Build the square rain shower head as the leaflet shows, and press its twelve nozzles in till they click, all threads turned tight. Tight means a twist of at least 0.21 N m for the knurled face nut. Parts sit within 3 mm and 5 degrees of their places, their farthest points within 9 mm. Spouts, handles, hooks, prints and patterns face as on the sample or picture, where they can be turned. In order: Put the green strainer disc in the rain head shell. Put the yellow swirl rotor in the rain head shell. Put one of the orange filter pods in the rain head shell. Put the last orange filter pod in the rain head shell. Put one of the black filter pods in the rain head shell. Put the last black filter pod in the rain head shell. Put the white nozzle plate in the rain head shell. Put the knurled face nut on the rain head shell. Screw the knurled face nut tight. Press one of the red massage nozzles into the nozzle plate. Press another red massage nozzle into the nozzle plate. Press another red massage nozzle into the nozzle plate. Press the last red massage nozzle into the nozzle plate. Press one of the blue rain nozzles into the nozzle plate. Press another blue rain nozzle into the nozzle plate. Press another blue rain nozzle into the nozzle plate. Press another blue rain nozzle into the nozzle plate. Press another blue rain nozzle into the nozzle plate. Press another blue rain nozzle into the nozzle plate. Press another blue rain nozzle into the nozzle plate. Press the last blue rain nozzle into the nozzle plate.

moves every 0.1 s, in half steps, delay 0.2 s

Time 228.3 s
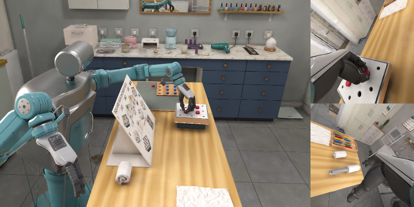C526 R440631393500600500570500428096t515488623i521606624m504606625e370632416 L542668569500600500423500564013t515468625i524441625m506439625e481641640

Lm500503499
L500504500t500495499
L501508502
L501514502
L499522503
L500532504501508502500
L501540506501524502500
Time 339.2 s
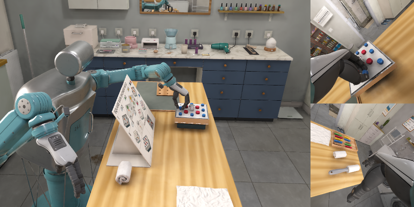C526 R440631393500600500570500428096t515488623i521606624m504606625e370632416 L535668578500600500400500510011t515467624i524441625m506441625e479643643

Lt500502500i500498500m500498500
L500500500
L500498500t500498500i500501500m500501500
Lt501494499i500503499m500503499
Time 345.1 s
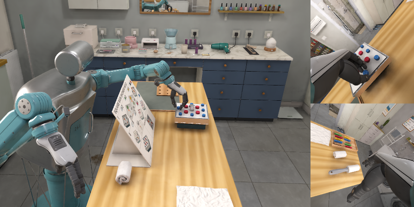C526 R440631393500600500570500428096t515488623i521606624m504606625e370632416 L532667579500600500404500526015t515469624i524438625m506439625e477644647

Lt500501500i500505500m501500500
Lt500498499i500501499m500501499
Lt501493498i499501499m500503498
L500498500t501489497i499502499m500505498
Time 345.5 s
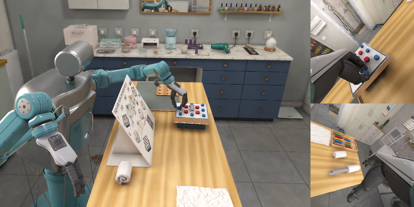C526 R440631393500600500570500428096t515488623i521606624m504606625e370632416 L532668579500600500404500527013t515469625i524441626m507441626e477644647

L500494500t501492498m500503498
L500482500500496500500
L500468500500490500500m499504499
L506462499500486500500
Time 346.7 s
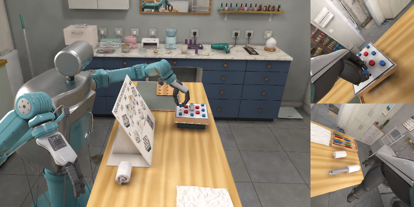C526 R440631393500600500570500428096t515488623i521606624m504606625e370632416 L535664578500600500400500510011t515467624i524441625m506442626e479641642

Lm500504498
hold
L500502500t500490497i499505498m500505497
L500510500t501488497i499506498m500506498
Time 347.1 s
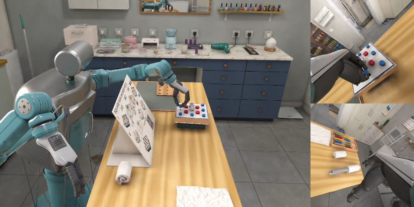C526 R440631393500600500570500428096t515488623i521606624m504606625e370632416 L535665578500600500400500509010t515467624i524441625m506442625e479642642

L501518502t501487496m500506498
L501518502
L500516500m500506497
L500510500
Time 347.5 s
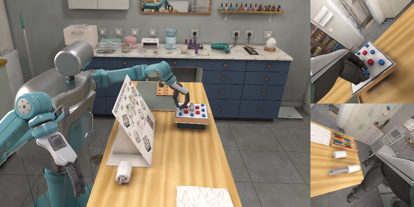C526 R440631393500600500570500428096t515488623i521606624m504606625e370632416 L535667578500600500400500509010t515466624i524441625m506442626e479642642

hold
Lt501487496i499507498m500507497
hold
hold
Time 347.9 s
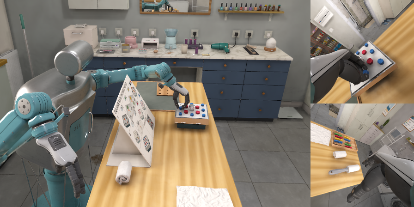C526 R440631393500600500570500428096t515488623i521606624m504606625e370632416 L535668578500600500400500509010t515466624i524441625m506442625e479643642

L500510500t501480493i498510497m499510496
L498514501t502477491i498511496m499511495
L498520501t502476490i498512495m499512494
L499528503501502502500
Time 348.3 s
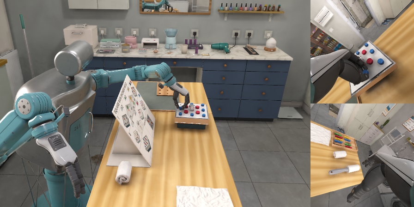C526 R440631393500600500570500428096t515488623i521606624m504606625e370632416 L535668578501600500400501509009t515466624i524442625m506442625e479643642

L498536504501516502500
L498542504501528502500
L499540503502522503500
hold
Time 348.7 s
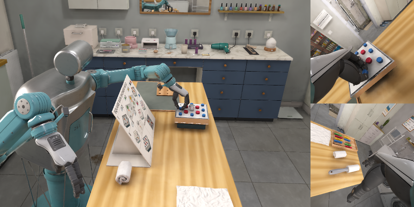C526 R439631393500600500570500428096t515488623i521606624m504606625e370632416 L535670578502600499401502516007t514465623i525442625m506443624e478644644

hold
hold
hold
L501518502t503480493i497510496m500510496
L500504500t503482494i497509497m500509497
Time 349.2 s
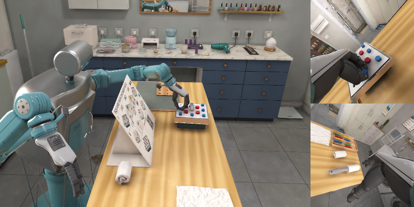C526 R439631393500600500570500428096t515488623i521606624m504606625e370632416 L535670578502600499403503523007t514464623i525442625m506443624e477645646

L500498500t502484495m500508497
L500498500t502488496i498506498m500506498
Lt500496499i499503499m500502499
L500498500t500500499i500500499m500500499
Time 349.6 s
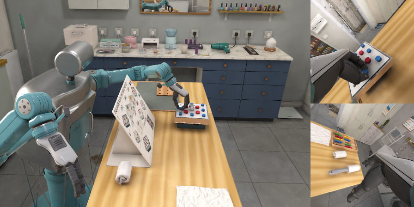C526 R440631393500600500570500428096t515488623i521606624m504606625e370632416 L535669578501600500403500523008t515465623i525441625m506443625e478645645

Lt500501499i500499499m500499499
L500498500t500501500i500499500m500498500
Lt500502500i500498500m500498500
L500496500t500503500i500497500m500496500
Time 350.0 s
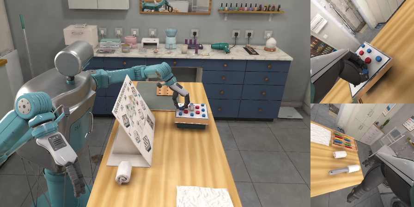C526 R440631393500600500570500428096t515488623i521606624m504606625e370632416 L535669578500600500403500523012t515467623i525439625m506441624e478644645

Li500497500
Li500498500m500497500
Li499499500m500498500
Lt500501501m500498501
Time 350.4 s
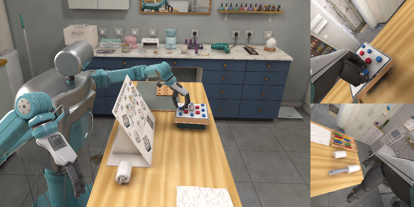C526 R440631393500600500570500428096t515488623i521606624m504606625e370632416 L535668578500600500403500523018t514470623i525436625m506437624e478644645

hold
L500498500t501501501
L500492500
L501486497
L504480495
L505482497t500495500i500503501m500505500
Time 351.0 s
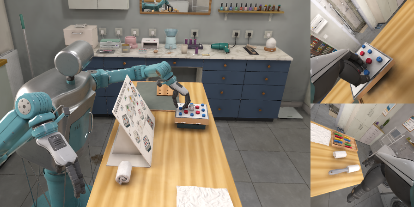C526 R440631393500600500570500428096t515488623i521606624m504606625e370632416 L535667578500600500403500523021t515471624i524435625m506435625e478644645

L503490498
Li500504500m500505500
Lt500496500i500507500m500505500
Lt500496500m500505500
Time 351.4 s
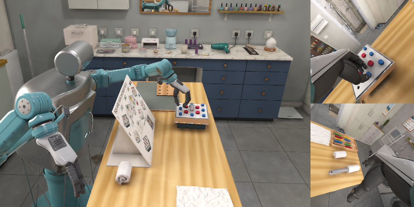C526 R440631393500600500570500428096t515488623i521606624m504606625e370632416 L536664578500600500403500523014t515467624i524438626m506439625e479643643

Lt500496500i499506500m500505500
Lt500496500i499507500m500506500
Lt500496500m500505500
L500502500t500496500
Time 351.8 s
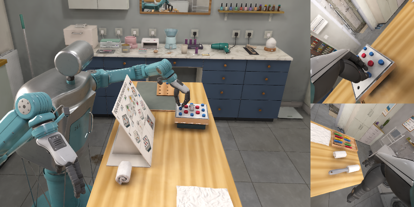C526 R440631393500600500570500428096t515488623i521606624m504606625e370632416 L536664578500600500403500523003t515463624i524444626m506445626e479643643

L500506500t500496500
L501510502t500497499i500503499m500502499
L501512502t500492497i499505498m500505498
L500512500t501487495i498507497m499507496e497498506
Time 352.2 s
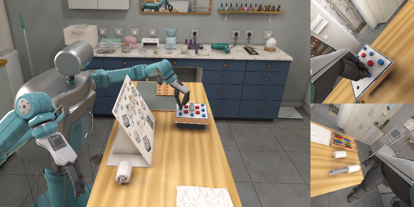C526 R440631393500600500570500428096t515488623i521606624m504606625e370632416 L536665578500600500403500523000t516459625i524449626m506449626e479643643

L500514500t501484494i498508497m499507496
L501516502t502480492i497509496m499508495
hold
hold
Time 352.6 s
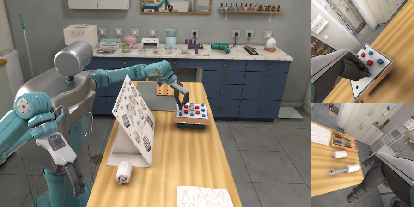C526 R439631393500600500570500428096t515488623i521606624m504606625e370632416 L536666578501600500403501523000t515458624i524451625m506451624e478642644

Lt502485494i498510496m499507497
Lt501490496i499508497m499505498
Lt501496498i500505498m500502499
L505520501t501495498i499502499
L505522501t501493498i499502499
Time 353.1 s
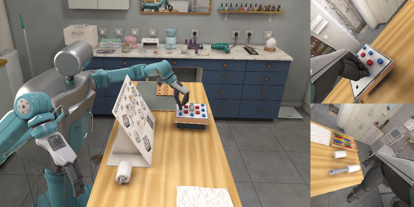C526 R439631393500600500570500428096t515488623i521606624m504606625e370632416 L536666578501600500403501523000t515457624i523451625m506452624e478643644

L505524501t501490497
L505526501t501488496i499503498m500502499
Li499504498
Lt501486495
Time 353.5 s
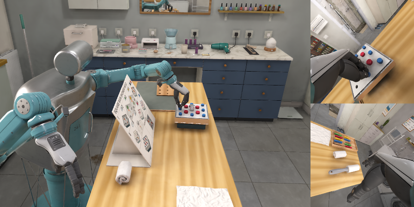C526 R439631393500600500570500428096t515488623i521606624m504606625e370632416 L536667578501600500403501523000t515461624i523452625m506454623e478643644

Lt501485495i498507498m499503499
Lt502484494m499504498
Lt502483494
L505522501t502482493i498505497
L505518501t502481493
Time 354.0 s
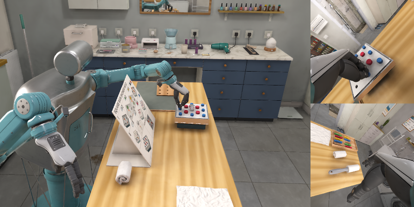C526 R439631393500600500570500428096t515488623i521606624m504606625e370632416 L535667578501600500403501523000t515461624i523453625m506454623e478643644

L505514501t502480492i497508496m500505497
L503510501t503479492m500506497
L503508501t503479491i497510496
hold
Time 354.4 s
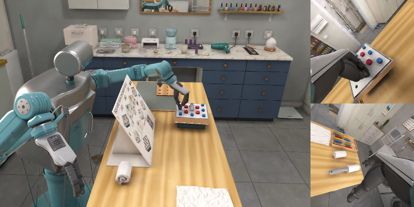C526 R439631393500600500570500428096t515488623i521606624m504606625e370632416 L535667578500600500403500523000t515460624i523452624m506454623e478643644

L503508501
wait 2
L504508500
L507506501
L507502501t502481492i498506496m498504497
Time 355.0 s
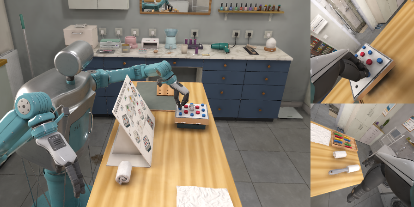C526 R440631393500600500570500428096t515488623i521606624m504606625e370632416 L535667578500600500403500523000t516459624i523453625m507454623e478643644

L504498500i498506497
L498494501t501487495i499503498m499501498
L494492501t500498499i500497500m500494501
L494494501t500506501i501492501m501490502
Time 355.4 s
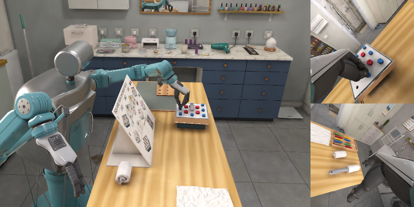C526 R440631393500600500570500428096t515488623i521606624m504606625e370632416 L536666578500600500403500523000t515458624i523451625m506454623e478643644

hold
hold
Li500498500
Lm500499500
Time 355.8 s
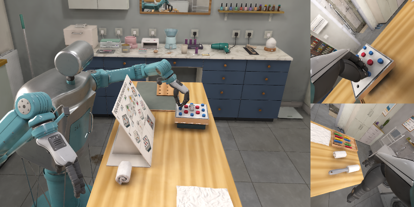C526 R440631393500600500570500428096t515488623i521606624m504606625e370632416 L535665578500600500403500523001t515461624i524445626m506445625e478642644

Lt500501500
hold
L499504498
L496508498
L497512499
L499512503
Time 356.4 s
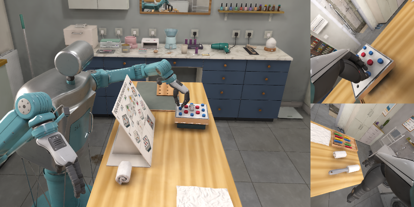C526 R440631393500600500570500428096t515488623i521606624m504606625e370632416 L535665578500600500403500523006t515464624i524443626m506443625e478642644

L501516502
L501520502
L503512501
hold
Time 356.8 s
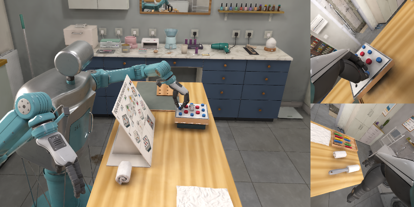C526 R440631393500600500570500428096t515488623i521606624m504606625e370632416 L535667578500600500403500523007t515465624i524443626m506442625e478643645

hold
Lt500498500
L504508500
L506508499
L507510501t500497500
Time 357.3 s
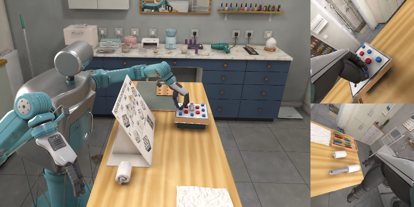C526 R440631393500600500570500428096t515488623i521606624m504606625e370632416 L535668578501600500403501523007t515465624i524443626m506442625e478644645

L507510501
Lt501495499
hold
Lt501494498
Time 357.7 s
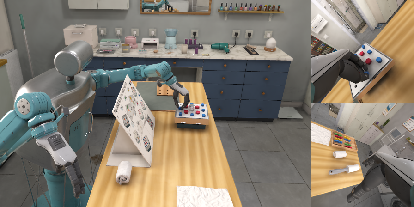C526 R439631393500600500570500428096t515488623i521606624m504606625e370632416 L535668578500600500403500523009t515467625i524443626m506442625e478644644

hold
Lt501494499
Lt501494499
L504512500
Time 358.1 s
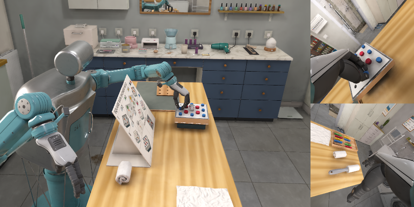C526 R440631393500600500570500428096t515488623i521606624m504606625e370632416 L536668578500600500403500523008t515466625i524443626m506443625e478644644

L504516500t500493498
L507518501
L507520501t500492498
hold
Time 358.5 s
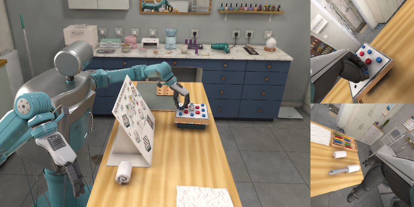C526 R439631393500600500570500428096t515488623i521606624m504606625e370632416 L536668578501600500403501523008t515466625i524443626m506443625e478644644

hold
L503516501t501490497m500499501
L503510501t501493497i500497499m500496501
L501504502t501498498i500492499m500491501
L500500500t500499498i500491499m500491501
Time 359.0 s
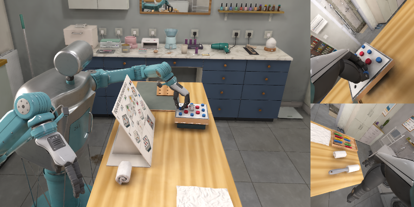C526 R439631393500600500570500428096t515488623i521606624m504606625e370632416 L536668578501600500403501523008t515466625i524443626m506443625e478644644

Lt500500498i500495500m500494500
L500498500t500501499i500499501m500500499
Lt500502500
L500500500t500502501
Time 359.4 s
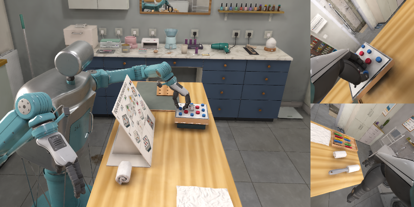C526 R440631393500600500570500428096t515488623i521606624m504606625e370632416 L535668578500600500403500523017t515466623i524434625m506434626e478644644

Lt500503502i500501500m500501500
Lt500503501
Lt500502501
hold
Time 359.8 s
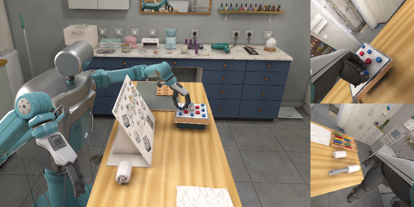C526 R440631393500600500570500428096t515488623i521606624m504606625e370632416 L535668578500600500403500523018t515468623i524435625m506435625e478644644

hold
L496500500t500503500i500498500m500498500
L492500502
L494502501i500498500m500498500
L498504501
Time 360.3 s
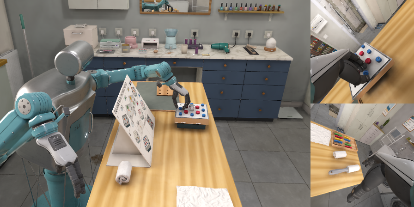C526 R440631393500600500570500428096t515488623i521606624m504606625e370632416 L535668578500600500403500523021t515471624i524435625m506435625e478644645

L500506500
L500506500
L500504500
hold
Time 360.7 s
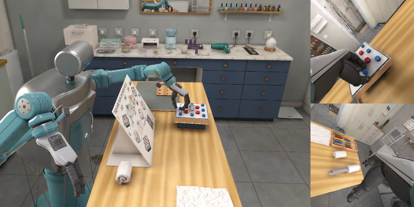C526 R440631393500600500570500428096t515488623i521606624m504606625e370632416 L534669578500600500403500523024t515473624i524433625m506433625e477644645

L500502500
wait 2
L500492500
L500484500
L500472500
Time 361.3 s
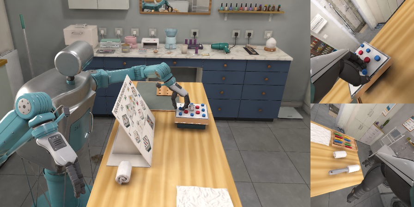C526 R440631393500600500570500428096t515488623i521606624m504606625e370632416 L534669578500600500403500523025t515473624i524433625m506433625e477644645

L500468500500502500500
L502474499502508499500
L501484497503518498500
L501486497507528496500
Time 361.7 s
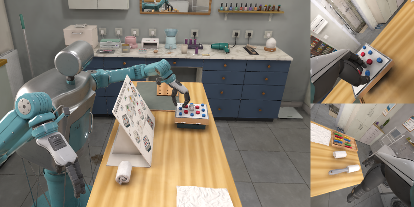C526 R440631393500600500570500428096t515488623i521606624m504606625e370632416 L534664578500600500403500524025t515473624i524433625m506433625e478642644

L500482500510532494500
L500482500510534494500e498486504
L501482497509536495500
L501484497509536495500
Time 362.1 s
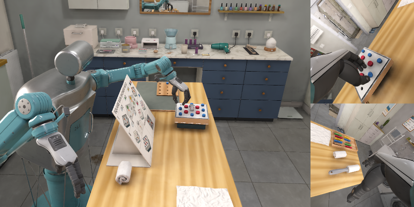C526 R440631393500600500570500428096t515488623i521606624m504606625e370632416 L534661578503600505409501541025t515473624i524433625m506433625e478641645

L499484498510536494500
L500486500509530495500
L500488500505522497500
L500494500503512498500
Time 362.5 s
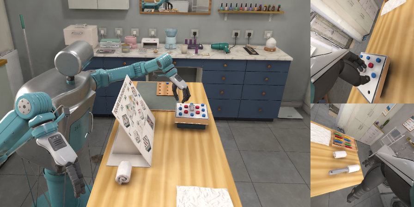C526 R440631393500600500570500428096t515488623i521606624m504606625e370632416 L535657578510599510422501563025t515473624i524433625m506433625e478639645

hold
hold
hold
Lt500504501i500494501m500503498
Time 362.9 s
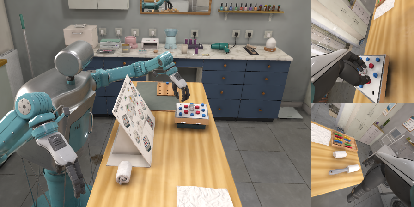C526 R440631393500600500570500428096t515488623i521606624m504606625e370632416 L535655578512598512430500571025t515473624i524433625m506433625e478639645

Lt500516502i498481502m499516486
Lt500529501i495469501m499521469
Lt500533498i495468497m500519460
Lt501525497i494479496m501509468
Lt500514497i495491497m501501481
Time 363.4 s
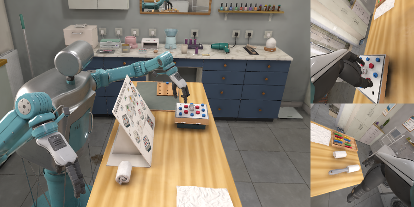C526 R440631393500600500570500428096t515488623i521606624m504606625e370632416 L535655578512598512430500571048t515493626i521408628m505453603e478639645

Lm500500491
Lm500499495
L500500500500502500500t500497501i500503501
L500502500501508497500t500491501i500508501
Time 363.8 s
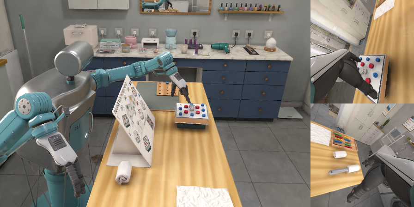C526 R440631393500600500570500428096t515488623i521606624m504606625e370632416 L535655578512598512430500571071t515512623i515395624m506457576e478639645

L500504500501514495500t500489501i500513501
L497504499502518492500t500489500i500511500
L497506499502520492500t500488500
L498506501502522492500t500487500i500507499
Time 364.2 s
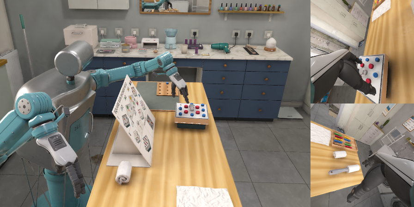C526 R440631393500600500570500428096t515488623i521606624m504606625e370632416 L535656578516598512435501576056t515503624i515407627m506456574e477639645

L498506501504522491500t500486500i500511500
L498506501504522491500t500488500i500512500
L497506499502522492500t500489500i500512500
L498506501502522492500t500491500i500512500
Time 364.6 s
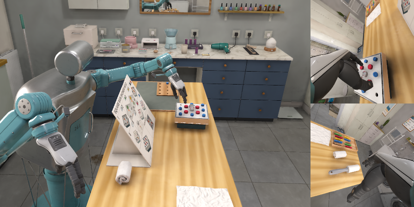C526 R440631393500600500570500428096t515488623i521606624m504606625e370632416 L535657578524596511448503585036t515488624i515418625m506456574e476641648

L498506501504522491500t500492500i500507500
L498506501504522491500t500497500i500505500
L498506501502522492500t500497500i500503500
L498506501503522494500t500501500i500501500
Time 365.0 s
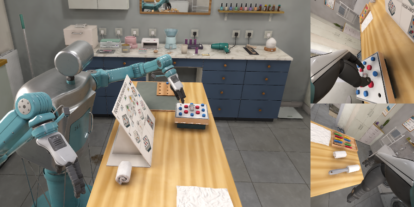C526 R440631393500600500570500428096t515488623i521606624m504606625e370632416 L535658578532594509463504593019t515477624i515430626m506456574e475642649

L498506501505522493500t500496499i500505499m500500499
L497506499502522492500t500498500i500501500m500501500e495500507
L498506501502522492500t500497500i500503500m500501500
L498506501504522491500t500495499i500506499m500500498
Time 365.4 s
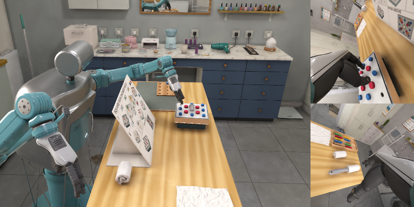C526 R440631393500600500570500428096t515488623i521606624m504606625e370632416 L534659578539592505479503598015t515475624i516433625m506456574e474644651

L498508501504522491500t500499500i499500500m500499500
L498508501502522492500t500501500
L499506503502520492500
L498504501502518492500m500500501
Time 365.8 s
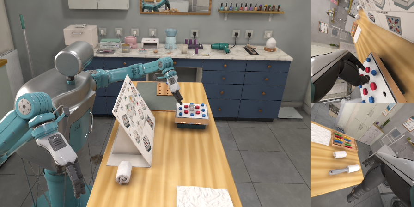C526 R440631393500600500570500428096t515488623i521606624m504606625e370632416 L534661578545589501495502600011t515472624i515435625m506456573e473645652

L500504500503516494500i500499500
L500504500501510497500
hold
hold
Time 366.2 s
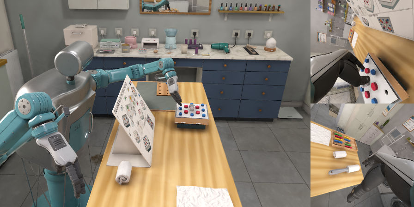C526 R440631393500600500570500428096t515488623i521606624m504606625e370632416 L534662578550587496508500600014t515474624i515433625m506456574e472646653

hold
L500510500
L500520500
L500526500
L500528500
